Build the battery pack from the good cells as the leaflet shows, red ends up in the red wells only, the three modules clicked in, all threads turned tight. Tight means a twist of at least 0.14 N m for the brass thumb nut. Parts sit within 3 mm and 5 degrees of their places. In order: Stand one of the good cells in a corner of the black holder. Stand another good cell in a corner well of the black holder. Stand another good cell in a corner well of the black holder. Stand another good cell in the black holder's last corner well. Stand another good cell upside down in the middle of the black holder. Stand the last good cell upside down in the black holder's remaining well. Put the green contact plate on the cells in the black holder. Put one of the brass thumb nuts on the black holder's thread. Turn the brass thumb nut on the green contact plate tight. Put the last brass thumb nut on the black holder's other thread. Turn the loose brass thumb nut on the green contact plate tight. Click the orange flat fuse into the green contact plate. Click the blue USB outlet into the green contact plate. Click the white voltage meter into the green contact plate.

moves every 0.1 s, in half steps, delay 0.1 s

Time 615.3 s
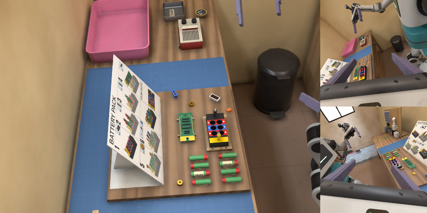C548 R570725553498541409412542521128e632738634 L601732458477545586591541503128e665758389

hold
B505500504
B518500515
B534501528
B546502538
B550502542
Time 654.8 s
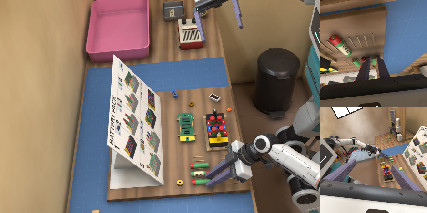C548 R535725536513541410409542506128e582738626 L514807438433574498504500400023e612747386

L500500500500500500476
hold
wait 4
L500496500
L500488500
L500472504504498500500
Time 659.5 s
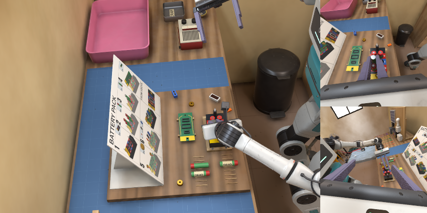C548 R535725536513541410409542506128e582738626 L524792491488567573599500516016e595758403

hold
L500498500
L499492498501500502500
L498484497499502506500
L496472490494506520500
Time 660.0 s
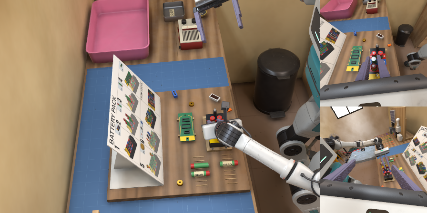C548 R535725536513541410409542506128e582738626 L524791490488567573599500516024e595758402

L493460481489512540500
L487464468478520560500
L484474458468526574500
L481486453457532578500
L480498449444534577500
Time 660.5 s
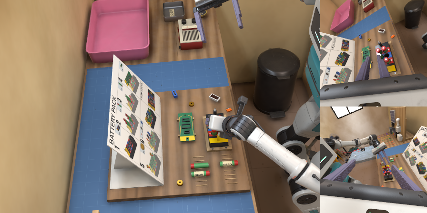C548 R535725536513541410409542506128e582738626 L521783484468569565590544498024e600753395

L482506448435534570500
L484512447427534561500
L484520444421536551500
L485528441416536542500
L486538443413538530500
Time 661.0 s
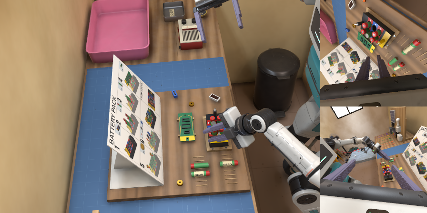C548 R535725536513541410409542506128e582738626 L516785469440572534540564434024e605747389

L488548446414536520500
L491552454427530512500
L495550465445522503500
L497538480469512500500
L499524491486504499500
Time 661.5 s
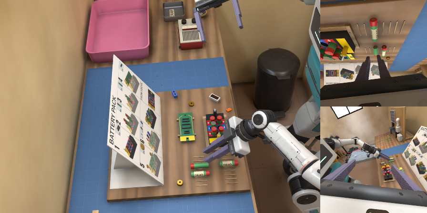C548 R535725536513541410409542506128e582738626 L514797456433574501505506400024e601748392

hold
hold
hold
L500504500
L498510501
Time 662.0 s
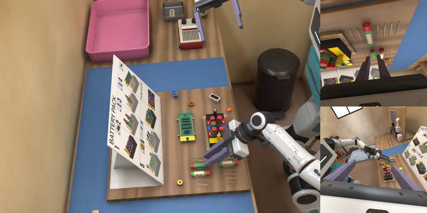C548 R535725536513541410409542506128e582738626 L514800455433574498503500400024e600749393

L499516503502500499500
L501520502
L500520500
L500518500
L500514500
